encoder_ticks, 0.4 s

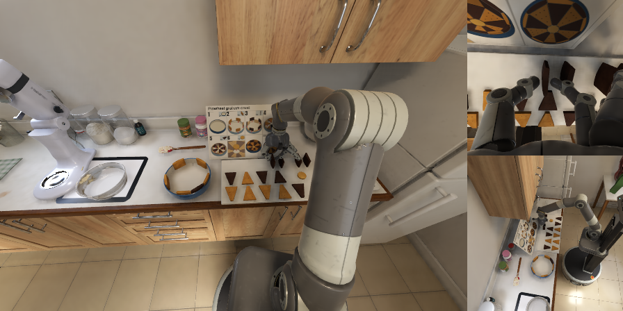R joints -2 27 8 97 -25 65 72, 616 65 69, 1 -5 -100, 23 -97 5, 20, tips 0 -23 175, 30 124 157, 0 21 178, -30 124 157. Torso joints 740. Base. Head 11 47. Camera 18 171 695, 67 13 -73, 18 -98 0
2024,2361,2136,3157,1759,2785,2869,20,0,-23,175,30,124,157,0,21,178,-30,124,157,740,0,0,2048,2169,2584

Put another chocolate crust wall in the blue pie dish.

2024,2361,2136,3157,1759,2785,2869,11,0,-19,175,30,124,157,0,16,178,-30,124,157,740,0,0,2048,2168,2584
